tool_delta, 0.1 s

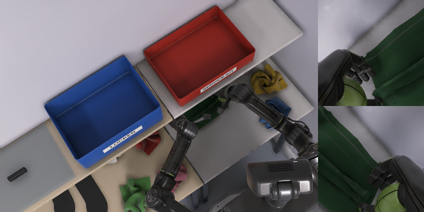R 83 1899 784, 1 100 1, -73 0 69, 38, tips 15 20 124, 21 73 125, 4 73 125, -13 74 122, -28 76 110. L -88 1899 669, 0 100 -1, 50 -1 -86, 38, tips 15 -20 124, 21 -74 125, 4 -73 125, -13 -74 122, -28 -76 109. Base. Camera 1932, -9 92 37, 100 10 0

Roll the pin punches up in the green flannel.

R500501506500500499501t500500500i500500500m500500500r500500500l500500500 L501500505500500498501t500500500i500500500m500500500r500500500l500501500 B500500500
